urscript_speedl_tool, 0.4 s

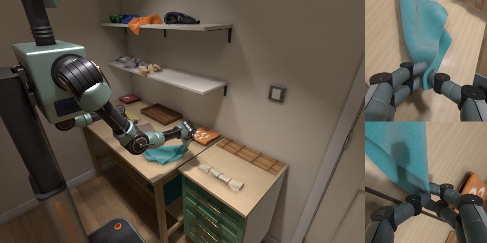R 1 730 1030, -6 84 54, 12 -54 84, 0, tips 0 -2 142, 12 8 146, -12 2 143. L -297 730 1089, 54 78 -32, -44 -6 -90, 0, tips 0 6 143, 12 -6 145, -12 -6 145. Base. Camera 816, -1 48 88, 100 3 0

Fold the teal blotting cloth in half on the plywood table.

speedl(in_tool([-0.002, -0.007, 0.009, -0.20, 0.23, -0.01]), a=5) # right
rq_move(255) # right
set_thumb([0.000, 0.000, 0.000]) # right
set_index([0.000, 0.000, 0.000]) # right
set_middle([0.000, 0.000, 0.000]) # right
speedl(in_tool([-0.005, 0.000, 0.006, -0.02, 0.02, 0.01]), a=5) # left
rq_move(255) # left
set_thumb([0.000, 0.000, 0.000]) # left
set_index([0.000, 0.000, 0.000]) # left
set_middle([0.000, 0.000, 0.000]) # left
set_base([0.000, 0.000, 0.000])
